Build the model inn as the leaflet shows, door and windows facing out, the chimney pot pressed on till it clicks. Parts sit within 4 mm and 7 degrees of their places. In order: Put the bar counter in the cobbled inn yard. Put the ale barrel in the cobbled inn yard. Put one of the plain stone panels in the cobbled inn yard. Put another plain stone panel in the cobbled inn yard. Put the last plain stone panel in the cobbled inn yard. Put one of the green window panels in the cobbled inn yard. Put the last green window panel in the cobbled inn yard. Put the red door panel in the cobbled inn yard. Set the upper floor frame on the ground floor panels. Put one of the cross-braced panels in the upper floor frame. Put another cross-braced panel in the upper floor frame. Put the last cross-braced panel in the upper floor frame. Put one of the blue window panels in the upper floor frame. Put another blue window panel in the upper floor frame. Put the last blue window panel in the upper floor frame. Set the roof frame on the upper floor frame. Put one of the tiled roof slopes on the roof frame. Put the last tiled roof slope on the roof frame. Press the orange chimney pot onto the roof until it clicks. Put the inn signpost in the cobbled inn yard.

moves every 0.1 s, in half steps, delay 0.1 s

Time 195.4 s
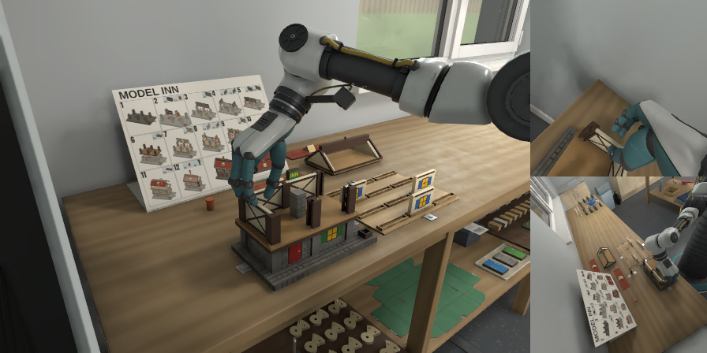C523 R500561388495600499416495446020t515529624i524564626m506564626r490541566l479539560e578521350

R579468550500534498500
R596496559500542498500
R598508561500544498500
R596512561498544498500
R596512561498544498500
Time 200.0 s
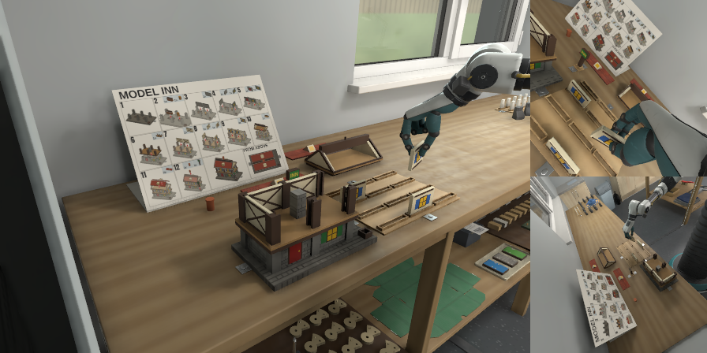C523 R582567443502600503416500554004t515536624i524555626m507556626r490541559l479540553e659520371

R416460442504442498500
R416460442504442500500
R418460442504444500500r500501499l500501499
R418460442504444500500
R418460442504442498500
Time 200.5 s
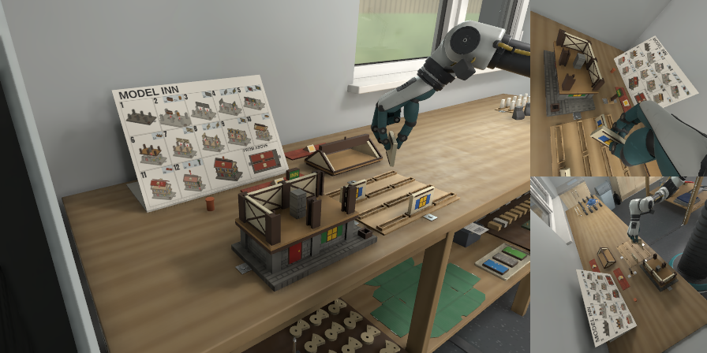C523 R564559430500600507401499513004t515536624i524555626m507556626r490542557l478541551e644526371

R416460442504442500500
R416460444504444500500
R418462442504444500500
R420464444504444500500
R428482447504448500500
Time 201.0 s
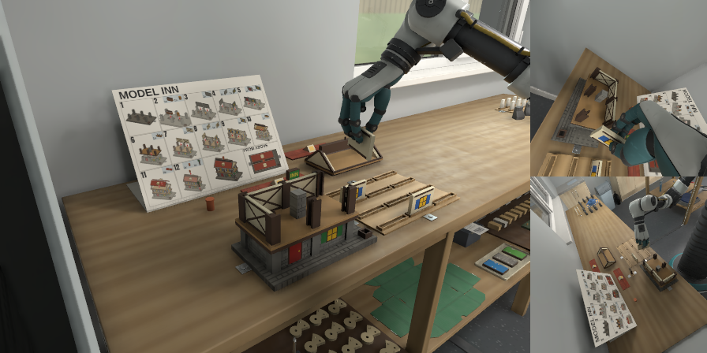C523 R541550415496599510408500460004t515536624i524555626m507556626r490542557l478542551e618528369

R439512456502456500500
R458538467502470500500
R479548482500484500500
R494538494
hold
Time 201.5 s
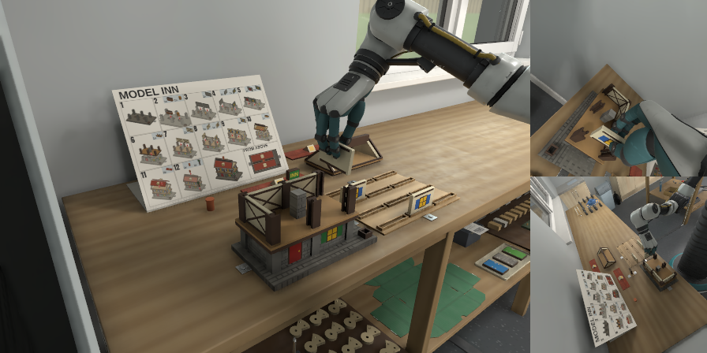C523 R534558410494599510417500444004t515536624i524555626m507556626r490542557l478542551e606529365

R500502498
R500496496502500502500
hold
hold
R498502496502504500500
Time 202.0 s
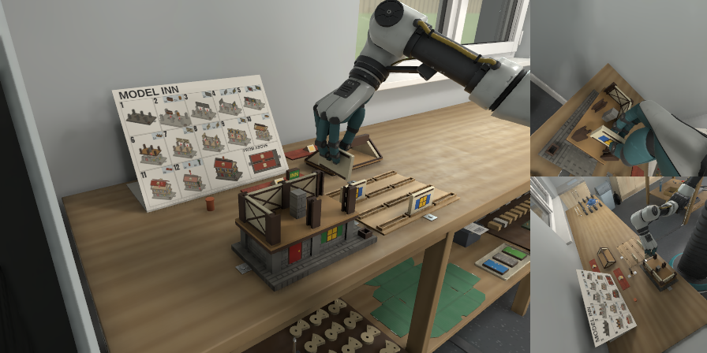C523 R534559410493599510417500444004t515536624i524555626m507556626r490542557l478542551e607529364

R498508496504508500500
R498516494
R500518496
R500512494498500498500
R502504494494500496500
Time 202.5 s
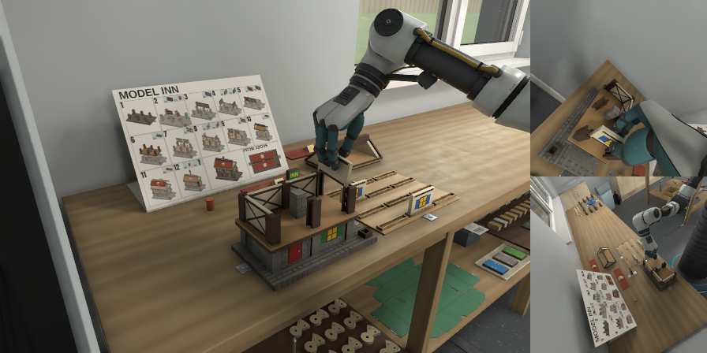C523 R534563410494599512415501447004t515536624i524555626m507556626r490542557l478542551e607531362

R500500496490500493500
R498502502487500491500t502509497i498495498
R496504504486500493500
R496506502490500493500
hold
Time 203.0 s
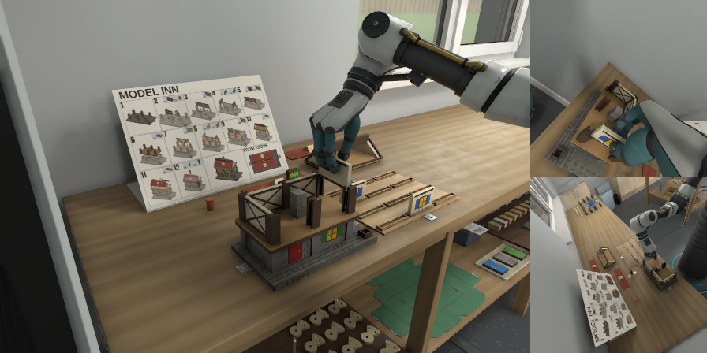C523 R533565410500600502415501447004t515536624i524555626m507555626r490542557l478542551e603527365

R500498498
hold
hold
hold
R500508498
R500522498500498500500
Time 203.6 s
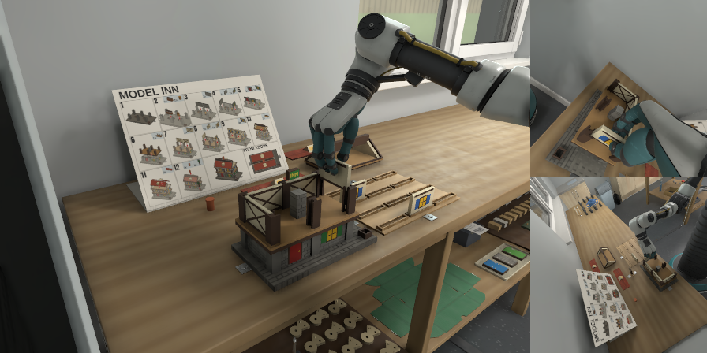C523 R533565410500600502415501447004t515536624i524555625m507556626r490542557l478542551e602527365

R500532496
R500534498
R500530498
R500524498
R500518496
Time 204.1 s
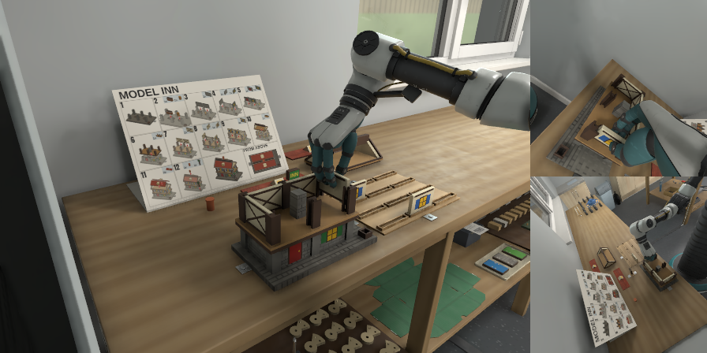C523 R533573410501600502416501446004t515536624i524555626m507555626r490542557l478542551e602527364

R500512496
R500504496
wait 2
Rt501504499i500497499m500498499
Rt501500500i500500501m500500501
Rt500498500i500502500m500502500
Rt500496500i500504500m500504500
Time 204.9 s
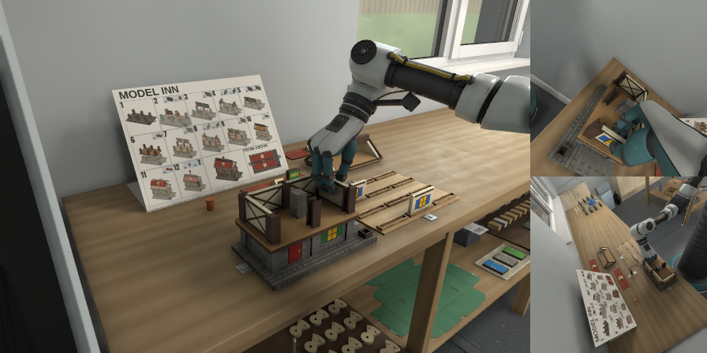C523 R533575410500600502416501446006t515535624i524556626m507556626r490542557l478542551e601527364

Rt500493500i500509499m500509499r500499502l500499501
Rt500495500m500507500r500500504l500498504
Rt500498500i500505500r500499503l500499503
Ri500501500r500499506l501499505
Rl501499504
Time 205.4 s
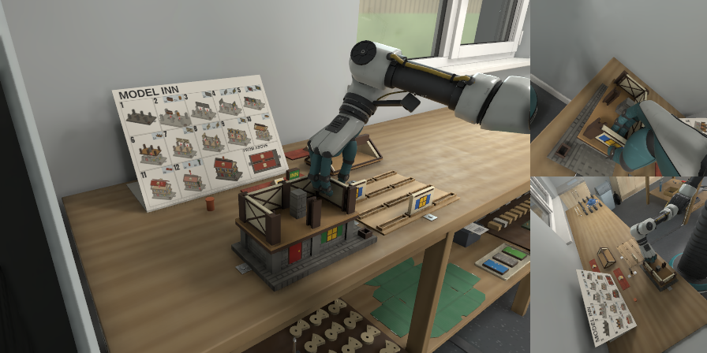C523 R533575410500600502416501446020t515530624i524564625m507564626r490541561l478540555e601527364

Rr500499505l501499504
hold
hold
R500484498l500500501
R500464498
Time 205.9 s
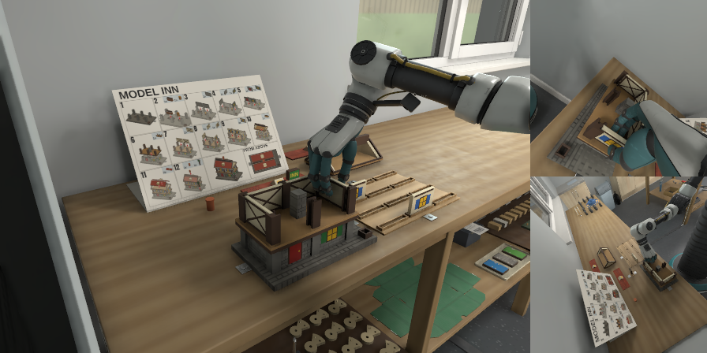C523 R533575410500600502416501446019t515530624i524564625m507564626r491540566l479539559e602527364

R506436498500504502500
R516414501500510500500
R533414508500524500500
R549434515500538500500
R565460519498548500500
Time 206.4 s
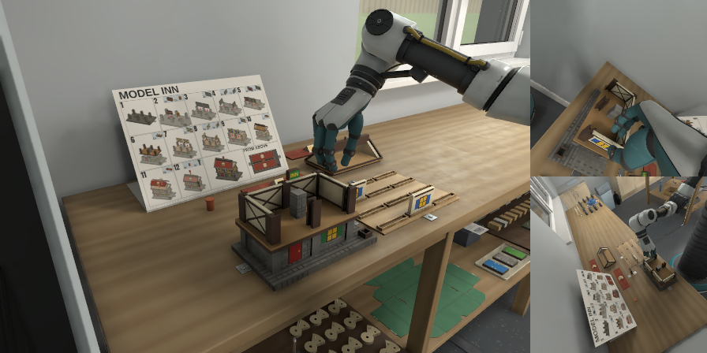C523 R537559411500600502410501455019t515530624i524564625m507564626r491540566l479539560e611529367

R571476521498554500500
R573482521500556500500
R573486521500556500500
R571484521500556500500
R571486521500556500500
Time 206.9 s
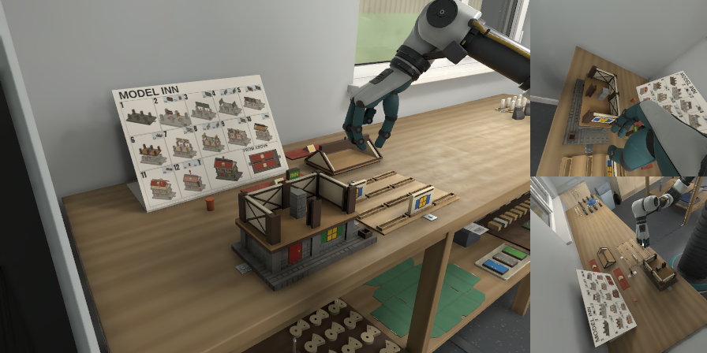C523 R557554418501600501400501505019t515530624i524564625m507564626r491540566l479539560e637529369

R571486521500554500500
R569486521500554500500
R559486518500548502500
R543488513500536502500
R526492506500522500500
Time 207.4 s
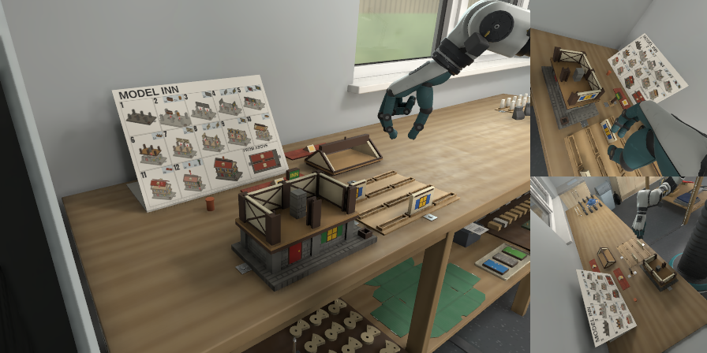C523 R571551423500600501410500543019t515530624i524564625m507564626r491540566l479539560e661519371

R512496503
hold
hold
hold
hold
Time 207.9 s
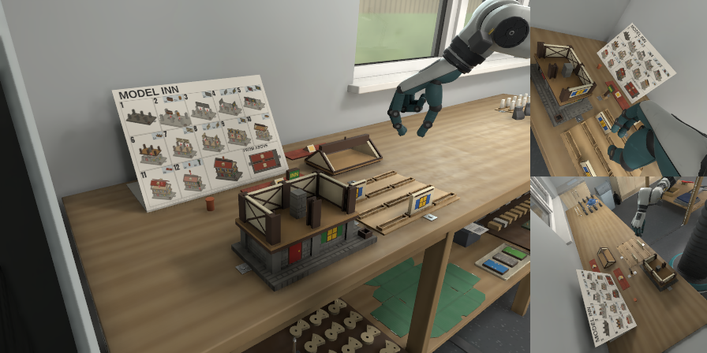C523 R574551424500600501413500549019t515530624i524564625m507564626r491540566l479539560e663517372

hold
R498498498
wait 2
B499499501
B498496505
R498498498 B495492511
B493488518
B490484523
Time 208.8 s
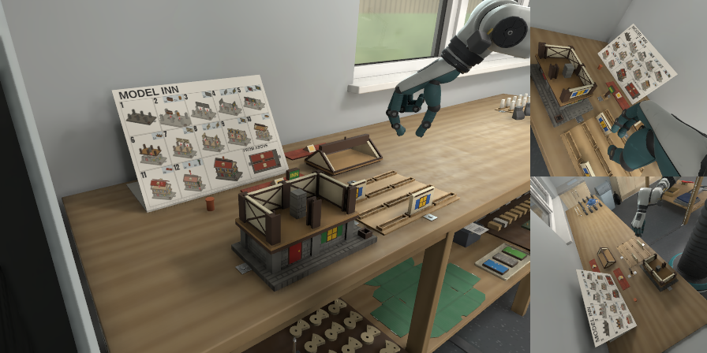C523 R572551424501600501412500547019t515530624i524564625m507564626r491540566l479539560e663517375

B488480528
B486477534
B485473539
B483471542
B482468545
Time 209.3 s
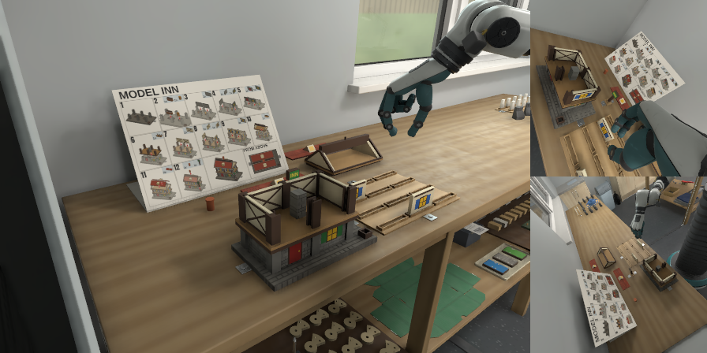C523 R568551425500600501406500534019t515530624i524564625m507564626r491540566l479539560e664517388

B480466549
B480464550
B479463553
B479462554
B478462554
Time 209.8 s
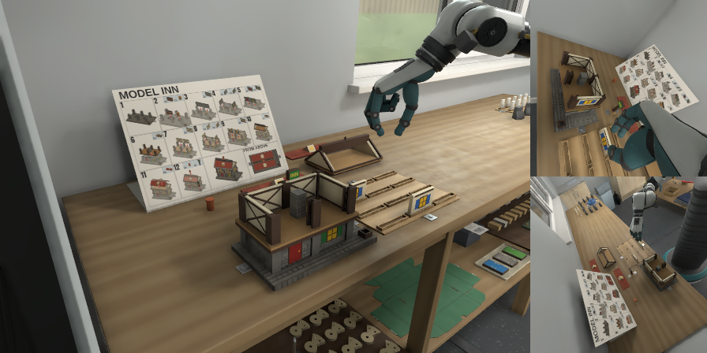C523 R561551425500600501402500518019t515530624i524564625m507564626r491540566l479539560e662517407

B478462553
B479463552
B480464551
R496498498 B481465549
B482468546
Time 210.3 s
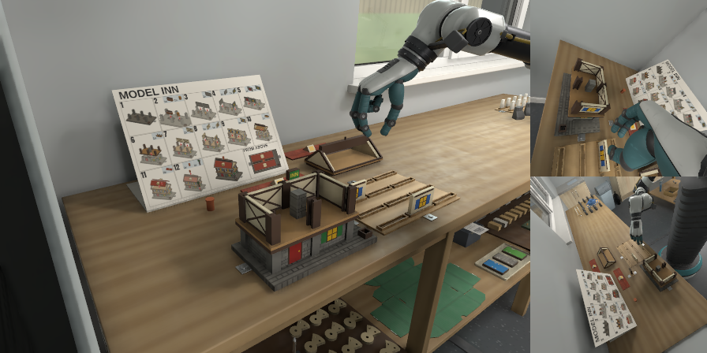C523 R554551425500600501400500498019t515530624i524564625m507564626r491540566l479539560e656518426

B483471542
B485474537
B487477532
B489481527
B490485523
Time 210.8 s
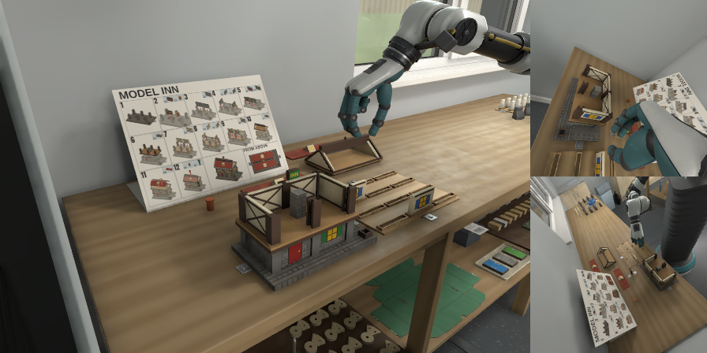C523 R549551424500600501401500484019t515530624i524564625m507564626r491540566l479539560e650518438

B493489517
B496493511
B498497504
hold
hold
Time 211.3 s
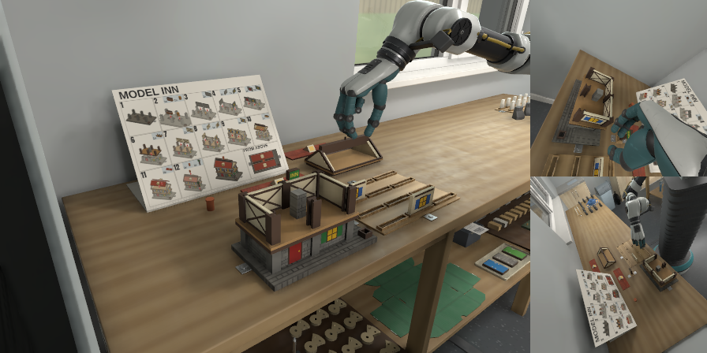C523 R548551423500600501402500480019t515530624i524564625m507564626r491540566l479539560e649518441

hold
hold
R512504501500510500500
R528512502500522500500
R546522505500538500500
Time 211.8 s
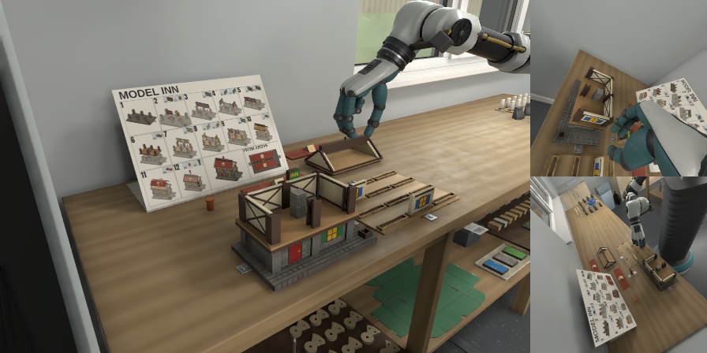C523 R550552423500600501401500487019t515530624i524564625m507564626r491540566l479539560e652517442

R558528506500548500500
R566532507500554500500
R568534507500556500500
R568536509500558500500
R566536509500558500500
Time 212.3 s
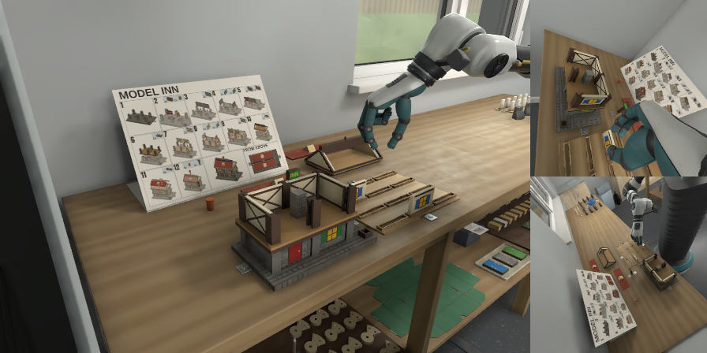C523 R564560425500600501403500526019t515530624i524564625m507564626r491540566l479539560e666519440

R566536509500556500500
R566536509500556500500
R568538509500556498500
R564542508500554498500
R554556508500546498500
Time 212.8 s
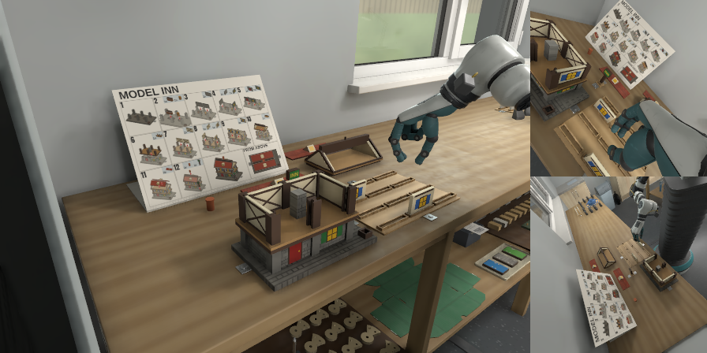C523 R582570429500600500430500571019t515530624i524564625m507564626r491540566l479539560e679529426

R540568505500536500500
R524572502500522500500
R510568499502510500500
R502558498
R500546498
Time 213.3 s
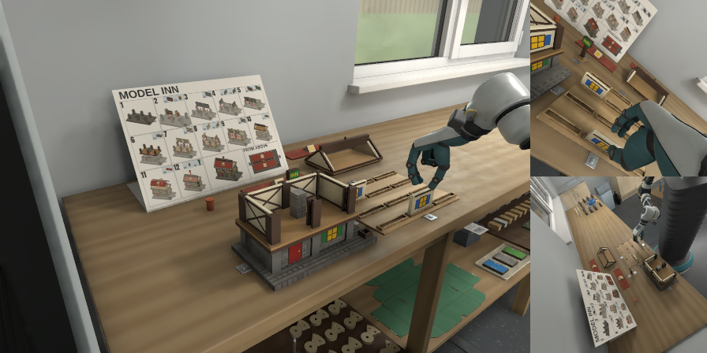C523 R588586430500600500444500583019t515530624i524564625m507564626r491540566l479539560e683536412

R498526498500500500500
hold
hold
hold
hold
hold
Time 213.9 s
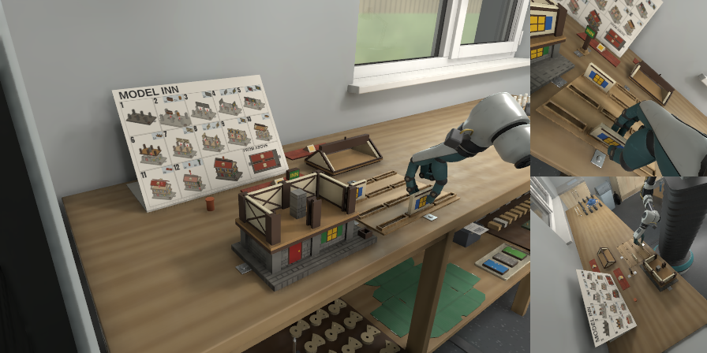C523 R588591430500600500444500583019t515530624i524564625m507564626r491540566l479539560e683537410

R496496500
hold
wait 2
Rt500505500i500495500m500494500
hold
Rt500505500i500495500m500494500
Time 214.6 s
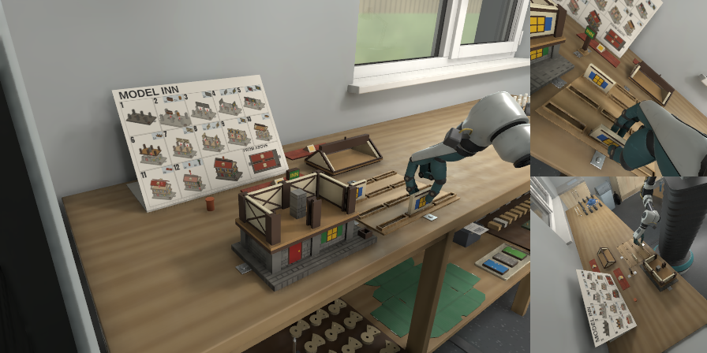C523 R588590430500600500444500583011t515534624i524560625m507559626r491540566l479539560e683537410

Rt500504500i500495500m500494500
Rt500504500i500495500m500494500
Rt500505500i500494500m500494499
Rt500500499m500499499
Rt501506498i499498499m499497498l500500499
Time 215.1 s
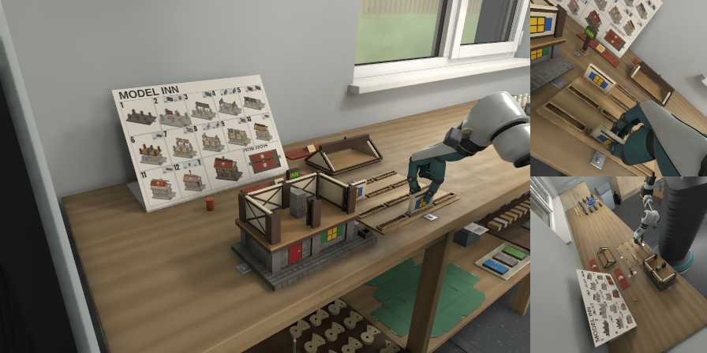C523 R588590430500600500444500583006t515534625i524554626m507555626r491540566l479539560e683537410

Rt501511496i499497498m499495497r500500497l500500497
Ri499498498m499495498l501500497
R498494496t501510497r500500497
R498476496t501509498i499496499r500500497l501501497
R496452496
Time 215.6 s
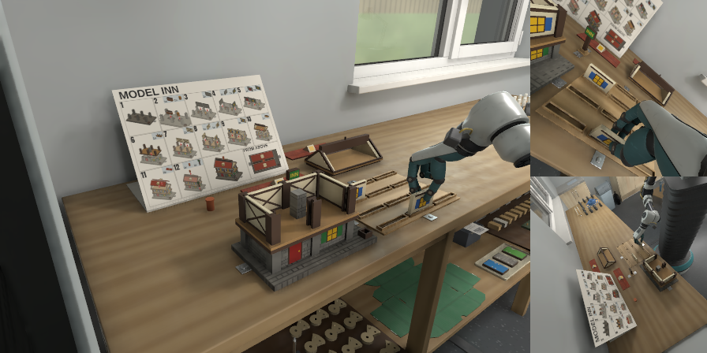C523 R588588430500600500444500583004t515536624i524556626m506555626r491540562l479539555e683536411

R490422493r500500497
R479402488r499500497l500500498
R454404473498500500500
R431422457498500502500
R412442444r500501499l500501499
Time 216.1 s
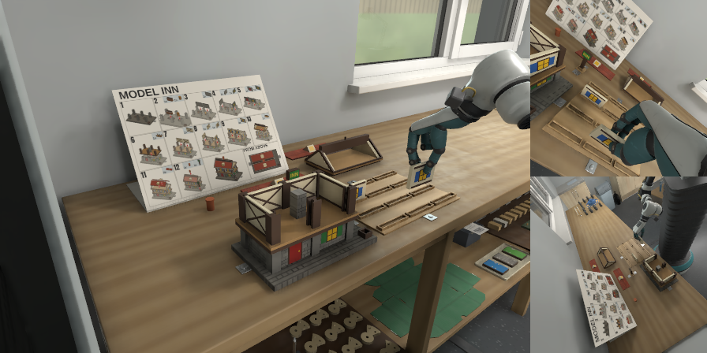C523 R578568424498600499444500583004t515536625i524555626m506555626r490540559l479540553e673539411

R404456437498500504500
R400464437498500504500
R400466439498500504500r500501499l500501499
R402466441498500504500
R402464439498500504500
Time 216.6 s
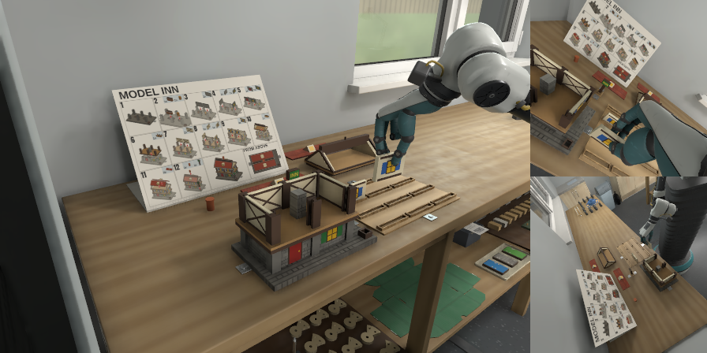C523 R554559409496600497444500583004t515536625i524555626m506555626r490541557l478542552e645545385

R404464439498500504500t500509497r500502499
R404462437498500506500
R404464439498500506500
R402464439498500506500
R404466439498500504500
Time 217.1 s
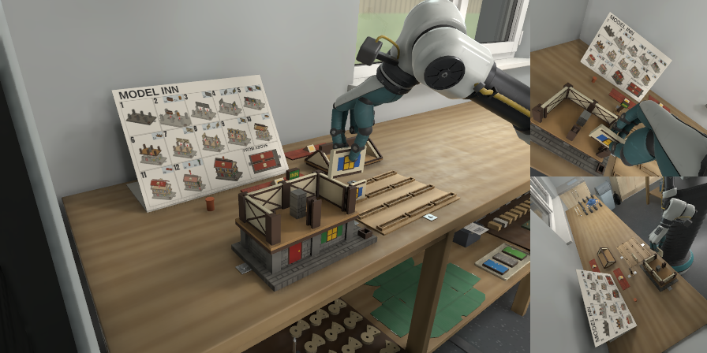C523 R532552395493600495444500583004t515536625i524555626m506555626r490543556l478542551e621538369

R406472439498500506500
R418498446
R433526457498500504500
R462546473
R485546487
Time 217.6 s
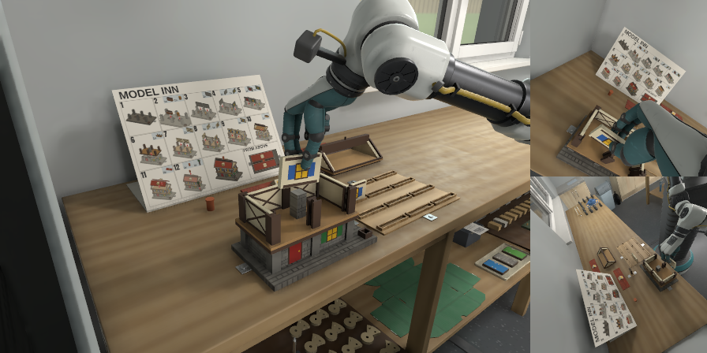C523 R513554384491599493444500583004t515536625i524555626m506555626r490543556l478542551e609528363

R500530496
hold
R502498500
hold
hold
hold
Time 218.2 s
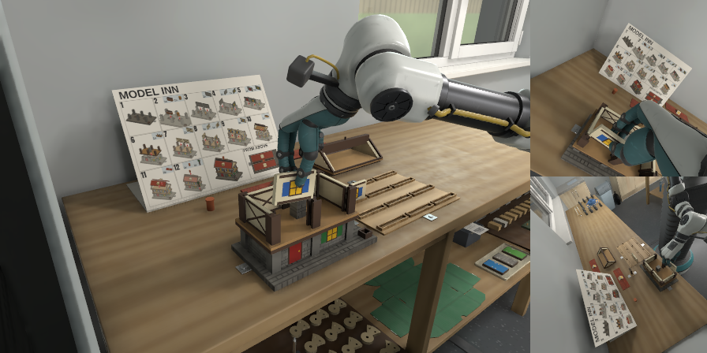C523 R512558383490599493444500583004t515536625i524555626m506555626r490543556l478542551e609529363

R504496498
R506496498
R506496498
hold
hold
hold
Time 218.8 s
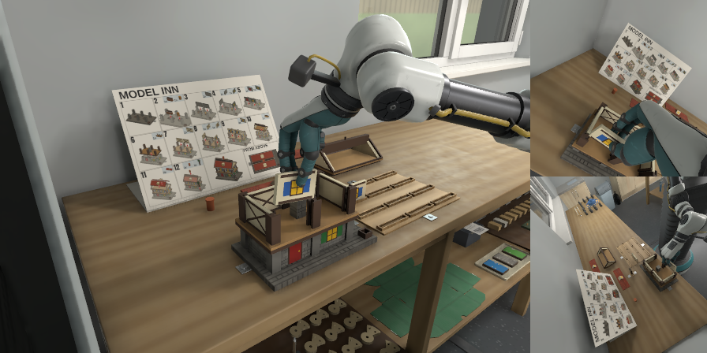C523 R513558383490599493444500583004t515536625i524555626m506555626r490543556l478542551e610529363

R502498498502498502500
R502502498504496504500
R502512498504496504500
R502518498
R504514500502498498500
R506504500504500494500
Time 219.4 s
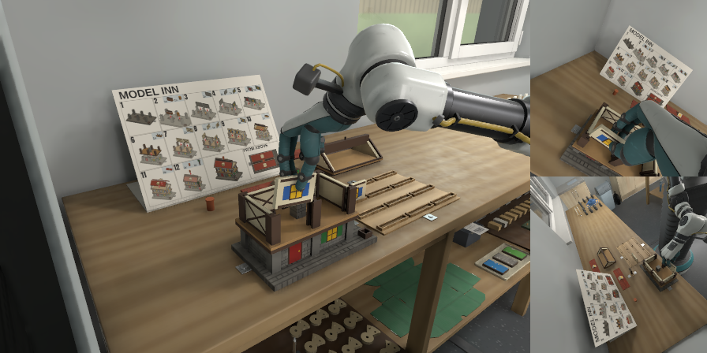C523 R513562384489599495442497582004t515536625i524555626m506555626r490543556l478542551e612531363

R502500498507500490500i499495498m500496498
R498502496509500487500
R496506494509500489500
R496506494507500492500
hold
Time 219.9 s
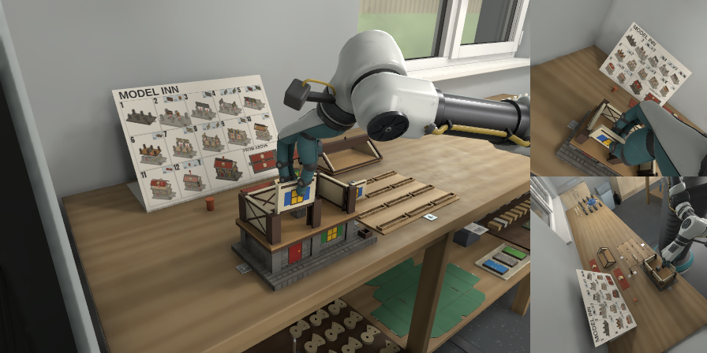C523 R513563383497600501442497582004t515536625i524555625m506555626r490543556l478542551e608528362

R500498496500500498500
hold
hold
R502496498
R502502498
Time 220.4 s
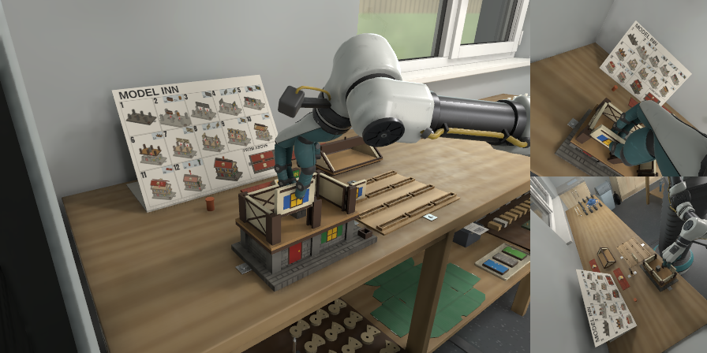C523 R512564383498600501442498582004t515536625i524555625m506555626r490543556l478542551e607527362

R500514498500502498500
R500528500
R500534500
R502534498
R504528498
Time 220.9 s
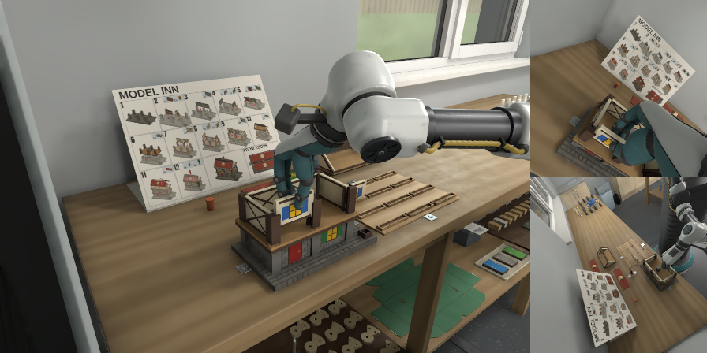C523 R512571383499600501443499582004t515536625i524555625m506555626r490543556l478542551e607527362

R504520498
R502516498
R500508498
R502502498
hold
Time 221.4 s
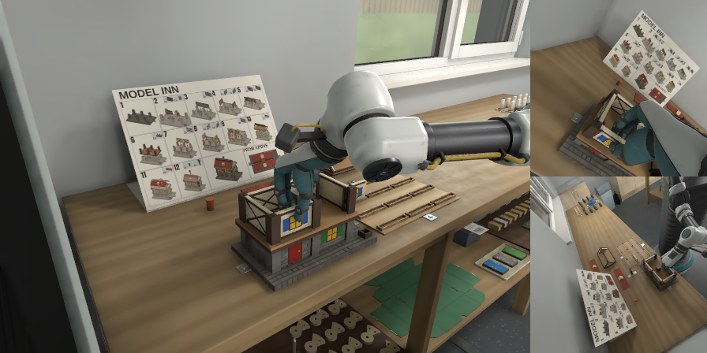C523 R512574383499600501443498582004t514536624i524555625m506555626r490543556l478542551e607528363

hold
Rt500504499i499498499m500498499
R502498498t500499500i500499500m500499500
Rt500498500i500502500m500502500
Rt500496500i500504500m500504500
Rt500493500i500509500m500510500r500499502l500499501
Rt500495500m500508500r500498504l500498504
Rt501498500i500504500m500505500r500499503l500499503
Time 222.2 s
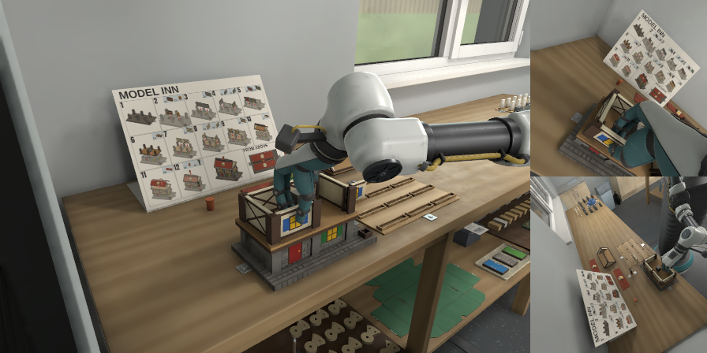C523 R512575383499600501443499582016t514530625i524561625m506562626r490542557l478541552e608528363

Rr500497504l501498503
Rm500499500r500499505l501499504
hold
Rr500501503l500501503
Rr500500502l500500502
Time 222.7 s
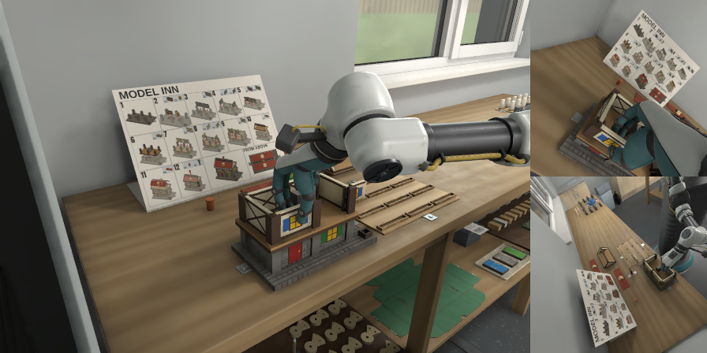C523 R512575383499600501443498582019t515530625i524564625m506564626r490540564l479539558e608528363

R502484500
R502464500
R508440507
R515420517
R531428540
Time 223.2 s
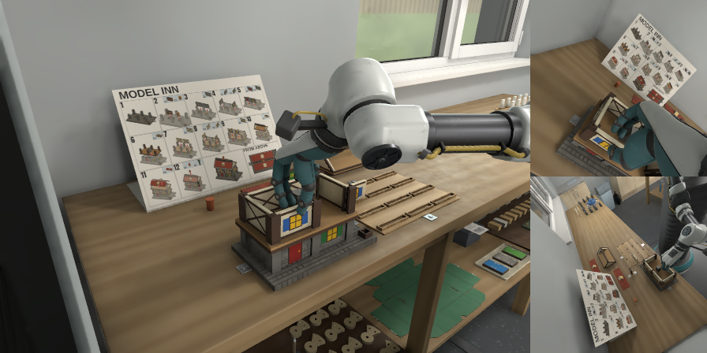C523 R513567384499600501443498582019t515530625i524564625m506564626r490540566l479539560e608528363

R550456566
R564490585500500498500
R568508591500502498500
R568516593
R570520593
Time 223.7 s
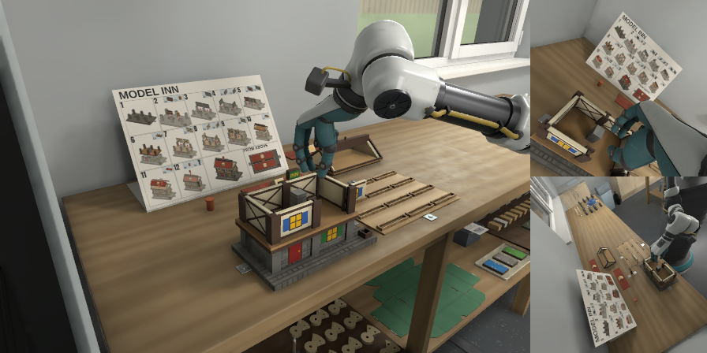C523 R527562405500600501443499582019t515530625i524564625m506564626r490540566l479539560e618536376

R568518593
R570518593
R568518591
R568518591498502498500
R562526583
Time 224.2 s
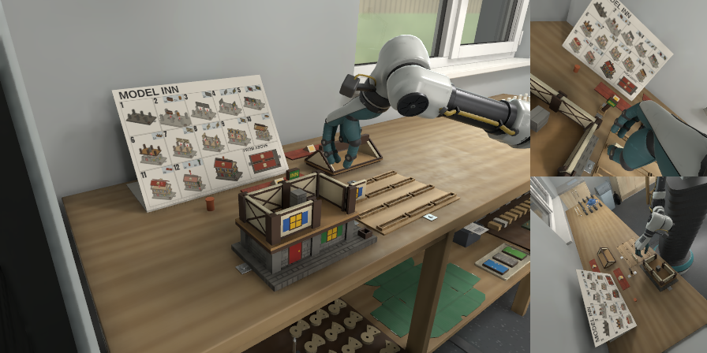C523 R542567426500600501443499582019t515530625i524564625m506564626r490540566l479539560e635540400

R551540570
R539554551
R524558530
R513562513
R504558504
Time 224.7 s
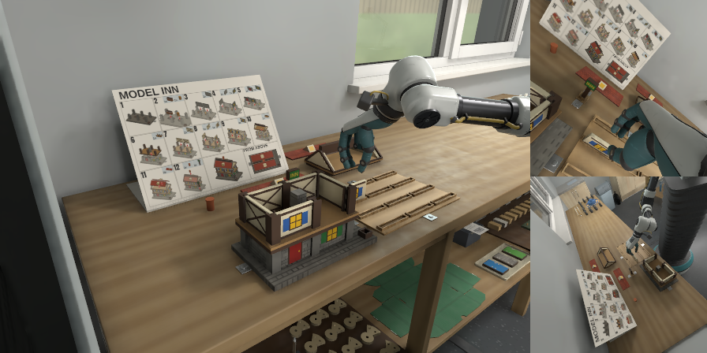C523 R552579440501600500444500583019t515530625i524564625m506564626r490540566l479539560e646539411

R500554500
R500548498
R500534498
R500516498
hold
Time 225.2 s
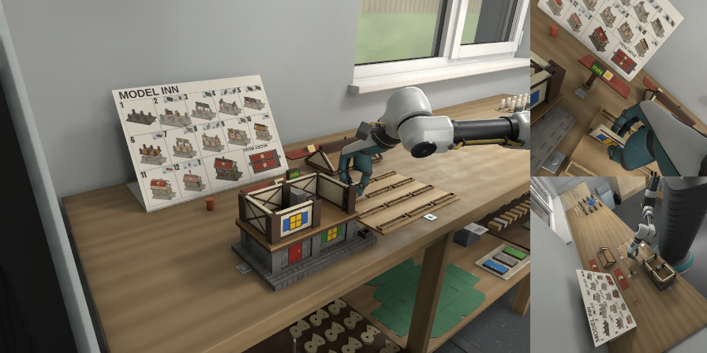C523 R552591441501600500444500583019t515530625i524564625m506564626r490540566l479539560e646540408

hold
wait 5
Rt500506500i500495500m500494500
R500498498
Rt500506500i500494500m500494499
Rt500505500i500494500m500493499
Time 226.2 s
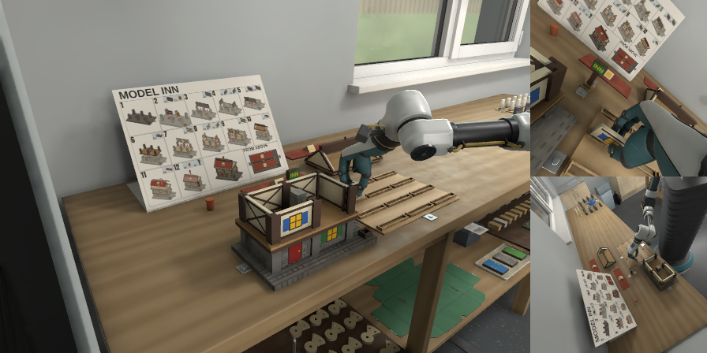C523 R552591440501600500444500583008t515535625i524559626m506558626r490540566l479539560e646541408

Rt500505500i500494500
Rt500501500i500494500m500499500
Rt500506498i499498499m500499499
Rt501511496i498497498m499497498r500500498l501500498
R500486498r500500497
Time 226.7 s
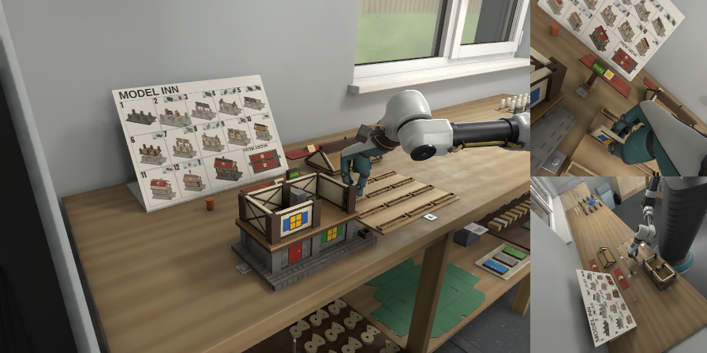C523 R552591440501600500444500583004t515536625i524556626m507556626r490540565l479539559e646540408

R500464496t501511497i499495498m499494498l501500497
R498434494t501509497i499494498r500500497l501500497
R497408488r500500497
R488396471500500502500l500500497
R476400448498500504500t501510497r499500497
